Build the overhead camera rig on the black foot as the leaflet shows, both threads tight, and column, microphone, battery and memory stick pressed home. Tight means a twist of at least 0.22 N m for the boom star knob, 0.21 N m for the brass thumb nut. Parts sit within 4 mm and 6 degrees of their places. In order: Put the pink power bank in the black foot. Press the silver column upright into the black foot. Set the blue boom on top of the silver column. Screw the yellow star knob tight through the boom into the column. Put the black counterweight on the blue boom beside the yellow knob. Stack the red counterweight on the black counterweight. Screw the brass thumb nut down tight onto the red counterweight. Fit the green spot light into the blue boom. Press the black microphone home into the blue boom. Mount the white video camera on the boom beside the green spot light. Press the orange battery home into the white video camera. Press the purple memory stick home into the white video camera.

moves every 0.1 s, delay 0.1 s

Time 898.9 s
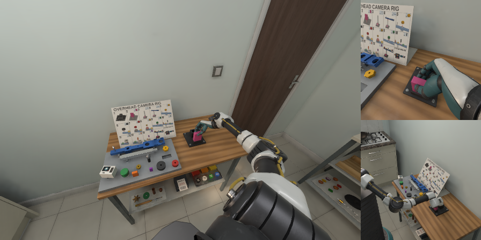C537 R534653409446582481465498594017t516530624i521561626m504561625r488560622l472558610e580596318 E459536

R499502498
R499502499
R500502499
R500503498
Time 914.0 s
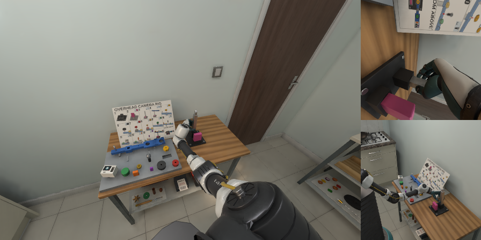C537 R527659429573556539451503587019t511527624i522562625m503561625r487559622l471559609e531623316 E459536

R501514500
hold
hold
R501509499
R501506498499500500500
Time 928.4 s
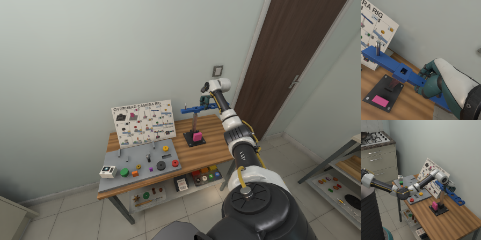C537 R543612432493600499466499594022t514527624i521564626m504564625r488564622l472575609e560589333 E459536

hold
hold
hold
R500499496501500497500
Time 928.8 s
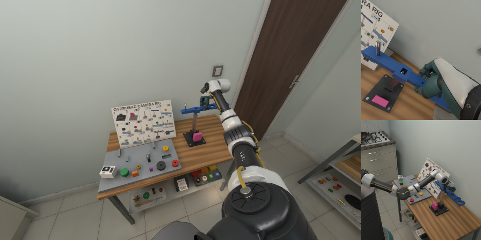C537 R543613432493600499466499594022t514527624i521564626m504564625r488564622l472575609e560589333 E459536

R499502495502500494500
R499504495502500494500t502530489m500492497r500497499l500498500
R499504496502500495500
R499504497502500496500
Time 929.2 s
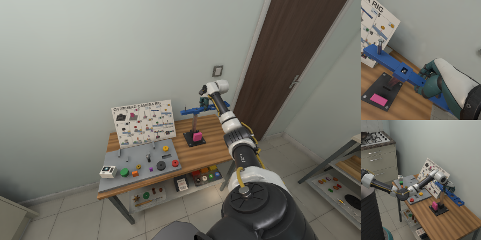C537 R543615431499600501466499594022t515527624i521564626m504564625r488564622l472574609e560591332 E459536

R499504497501499497500
R500504497501499498500l500498500
R500503498
R500501498500500499500
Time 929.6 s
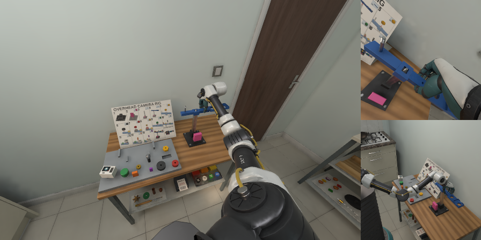C537 R543618431503600503465499594022t515528624i520565626m503565625r487564622l472572609e561593331 E459536

hold
Rl500498500
hold
R500498497t500523493i500486496m501494498r500498500l500499500
Rt500508498i500495499m500498499r500499500l500501500
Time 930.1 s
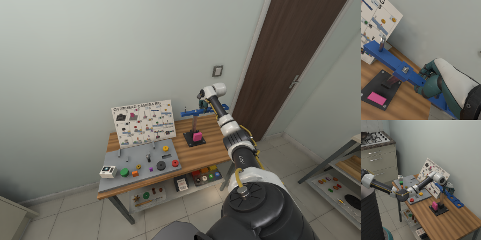C537 R543619431504600502466499594022t515527625i520565626m503565625r487564622l473570609e560593331 E459536

R500497497t500499500i500501500m500501500r500501500l500503500
Rt500497500i500503500m500503500r500503500l500505500
Rt500495500i500504500m500505500r500505500l500506500
Rt500492499i500509499m500509499r500509500l500506500
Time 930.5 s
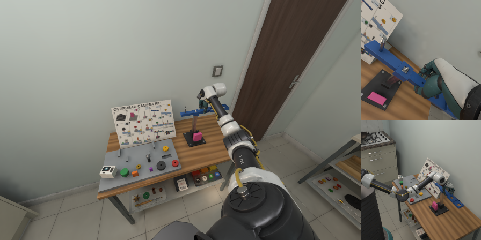C537 R543619431504600503465499594027t515525625i521567626m503567626r487566622l473573609e560593331 E459536

Rt500495500i500507499m500506500l500502500
Ri500503499
hold
Rt500501500i500499500
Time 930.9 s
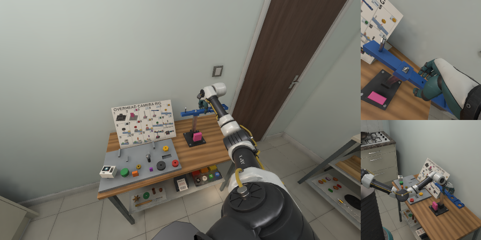C537 R543619431504600503465499594041t515519625i521575625m503575626r487575622l473577609e560593331 E459536

R500496498
R500490498
R500483498
R500477498
R500476498
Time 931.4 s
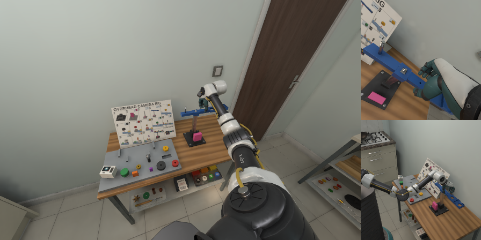C537 R543614431504600502465499594040t515520624i521574625m503575626r487575622l473577609e560592332 E459536

R500483498
hold
hold
hold
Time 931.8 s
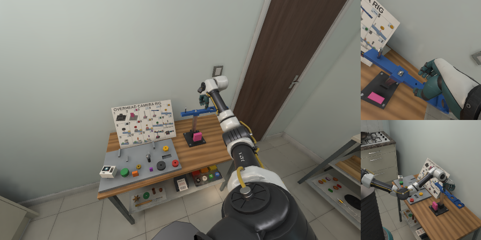C537 R543609431504600502465499594039t515520624i521574625m503575626r487575622l473577609e559590333 E459536

hold
hold
hold
R499498499
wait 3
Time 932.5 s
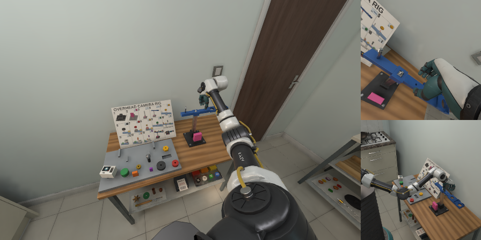C537 R543609431504600503465499594039t515520624i521574625m503575626r487575622l473577609e558590333 E459536

Rt500499500i500501501m501499499
Rt500492501i499509502m501490495r500494498l500498500
Rt500481501i497520501m501478480r501480486l502484496
Rt500474499i495526498m501472461r502469467l506466480
Rt500477497i496521496m502482458r502475455l506467463
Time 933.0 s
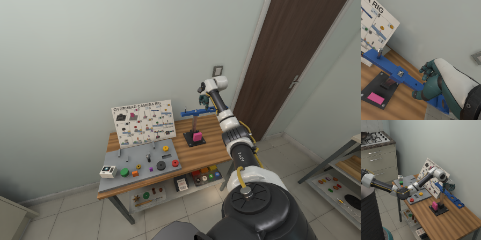C537 R543610431504600503465499594051t515506626i519590627m505556610r488559612l474565607e558590333 E459536

Rm501494474r502488465l503482460
Rt500494499m501499490r501497483l500496473
Rm500500497l500501488
Rr500501495
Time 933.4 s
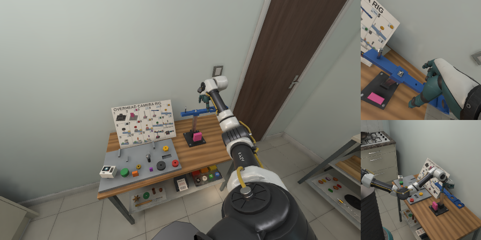C537 R543610431504600503465499594072t515488623i516606623m506543576r490539571l478538562e558590333 E459536

Rr500501496
hold
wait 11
R500497498t500501500i499498501
R497493497503500501500t500511501i499481502
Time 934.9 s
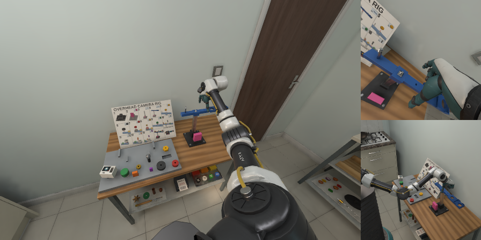C537 R543610431504600503465499594072t515488623i515606623m506544575r490540567l479539560e558590333 E459536

R494489497505500501500t500513501i500482502
R488487495507500501500t500514500i500487500
R482488493509500501500t500513500i500491500
R474492488512500501500t500507500i500495500
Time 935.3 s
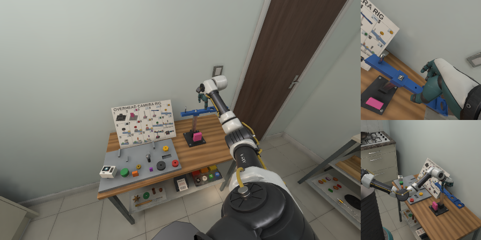C537 R539606431503599510466491593047t515504624i515587625m506544575r490540567l479539560e562591332 E459536

R467495483514500502500t500507500i500495500
R459500476516500503500t501517499i502486499m500500498r500500498l500500499
R455504471516500503500t500503500i500499500m500500499r500500499
R454509468512499503500
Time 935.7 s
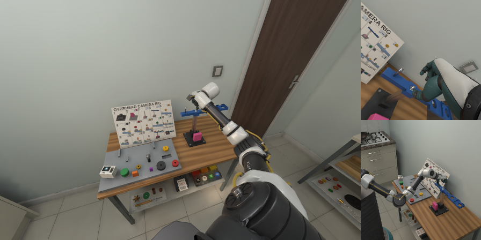C537 R524605424501595531466471590026t516518624i516575625m506544574r490540566l479539559e570596325 E459536

R455513467508499502500m500500501r500500501
R457517468504499501500
R459520469501499501500
R461524470499499501500
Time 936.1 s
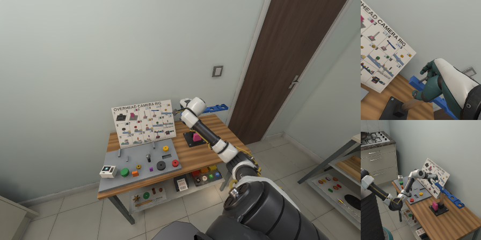C537 R506611411498591541466461586034t515513624i515581625m506544574r490540566l479539559e564611317 E459536

R464527470499499500500
R466531470499499500500
R470534472499499500500
R472539475495499500500
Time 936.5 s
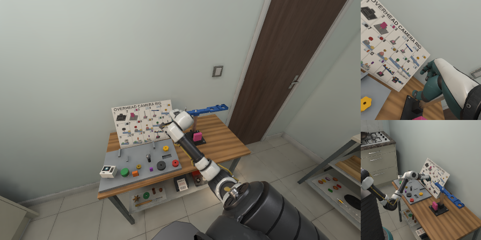C537 R491624399497592540466461586035t515513624i515581625m506544574r490540566l479539559e546627306 E459536

R476541479491499499500
R480544483486499499500
R484544487484499499500
R489540492484499498500
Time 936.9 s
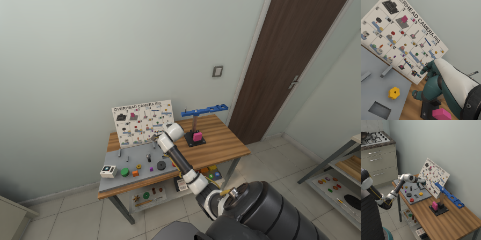C537 R482643390497597525464475590035t515513624i515581625m506544574r490540566l479539559e534635296 E459536

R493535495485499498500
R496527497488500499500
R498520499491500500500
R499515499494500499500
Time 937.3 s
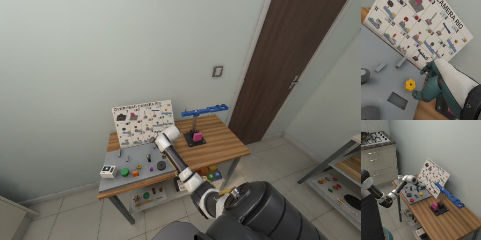C537 R479658388499600506463494593035t515513624i515581625m506544574r490540566l479539559e529634297 E459536

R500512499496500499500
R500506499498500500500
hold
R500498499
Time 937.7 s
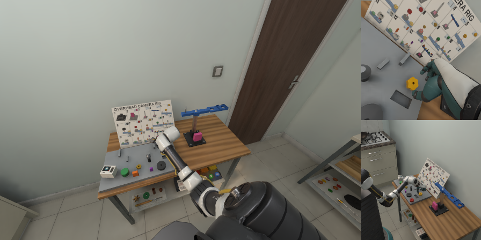C537 R479662388500600500463500593035t515513624i515581625m506544574r490540566l479539559e528633298 E459536

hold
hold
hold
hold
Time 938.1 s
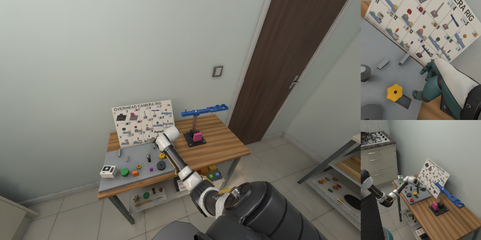C537 R479662388500600500463500593035t515513624i515581625m506544574r490540566l479539559e528633298 E459536

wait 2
R499496499500497500500
R499493498500495500500
R499490497500493500500
R499490494500491500500
R498488491501488500500
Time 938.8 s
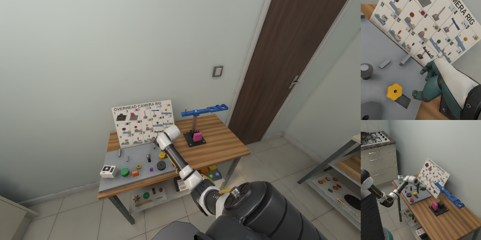C537 R479661387500600500457500590035t515513624i515581625m506544574r490540566l479539559e529633299 E459536

R497488488500486500500
R495490484500483500500
R494493481500481500500
R494497480500481500500
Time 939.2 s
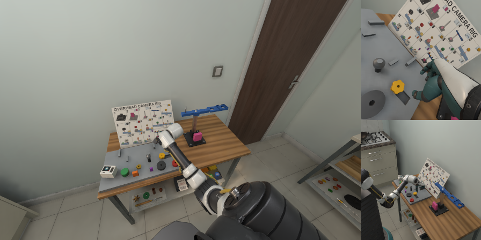C537 R477657383500600501440499580035t515513624i515581625m506544574r490540566l479539559e533633300 E459536

R493499480500481500500
R494504482500483500500
R495506486499485500500
R497507491499488500500
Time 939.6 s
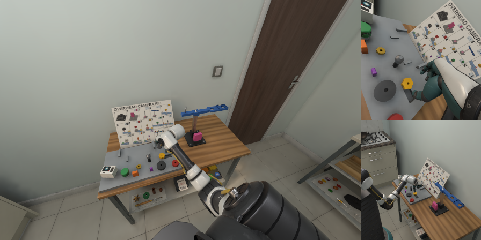C537 R475657375500600501420499561035t515513624i515581625m506544574r490540566l479539559e536633298 E459536

R498507494500490500500
R499508496500493500500
R500508498500496500500
hold
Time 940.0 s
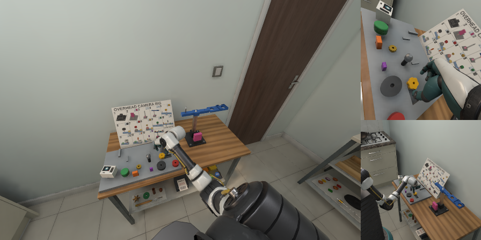C537 R474661373500600500412500548035t515513624i515581625m506544574r490540566l479539559e538633298 E459536

R500500499
hold
hold
R499506499
R499512499
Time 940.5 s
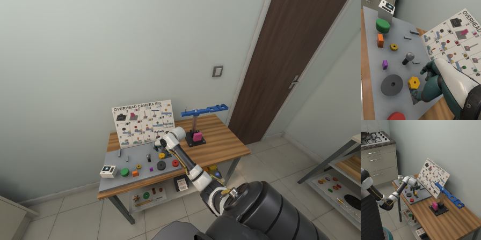C537 R474662373500600500412500547035t515513624i515581625m506544574r490540566l479539559e538633298 E459536

R499514499
R499511499500499500500
R500509499
R500507499
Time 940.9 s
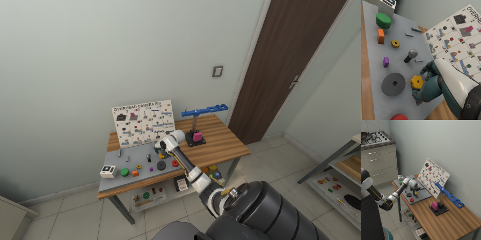C537 R474668373500600500411500546035t515513624i515581625m506544574r490540566l479539559e537634297 E459536

R500504499
hold
hold
Rt500506500i500495500
hold
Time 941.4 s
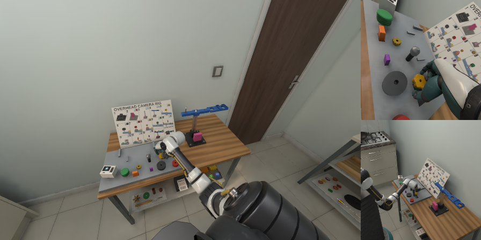C537 R474671373500600500411500546035t515513624i515581625m506544574r490540566l479539559e537634296 E459536

Ri500495500
Rt500504500i500495500
Ri500495500
Rt500503500i500495500
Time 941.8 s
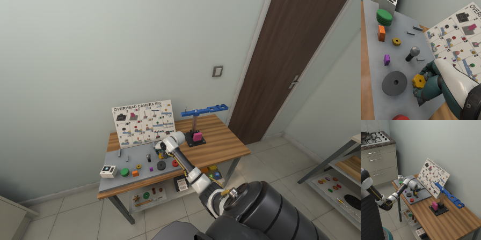C537 R474671373500600500411500546025t515519624i515575626m506544574r490540566l479539559e537634296 E459536

Rt500504500i500494500
Ri500496499
Rt501512498i502488497m500500498r500500498l500500499
Rt502520495i503480494m500500497r500500497l501500497
